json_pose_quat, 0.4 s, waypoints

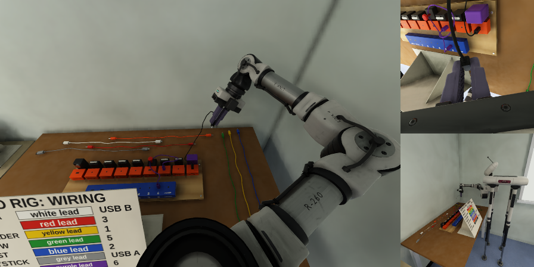R 699 -78 1075, -23 50 -83, 3 -85 -52, 11. Base. Camera 250 -3 1476, 69 -3 -72, -4 -100 0
{"arm": {"position": [0.699, -0.078, 1.075], "rotation": [0.267, -0.957, -0.047, 0.109], "gripper": 0.011}, "base": [0.000, 0.000, 0.000]}

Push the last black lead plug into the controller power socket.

{"arm": {"position": [0.651, -0.090, 1.105], "rotation": [0.282, -0.942, -0.178, 0.034], "gripper": 0.000}}
